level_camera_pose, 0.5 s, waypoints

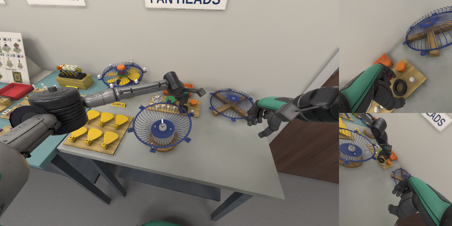R 259 340 267, 0 100 0, -21 0 98, 30, tips 15 24 125, 21 69 126, 4 70 126, -12 70 122, -27 72 109. L 62 480 514, 0 100 0, -38 0 -92, 40, tips 15 -9 124, 15 -85 125, 6 -43 74, -10 -40 66, -22 -39 60. Base. Head 13 42. Camera 513, -1 72 70, 100 1 0
R565585317500600500479500598030t500500500i500500500m500500500r500500500l500500500 L516620378500600500462500408040t500500500i500500500m500500500r500500500l500500500 B500500500 E500500

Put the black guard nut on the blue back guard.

Rm500501499r500500499 L515622378500600500462500408040t500499500l500500499
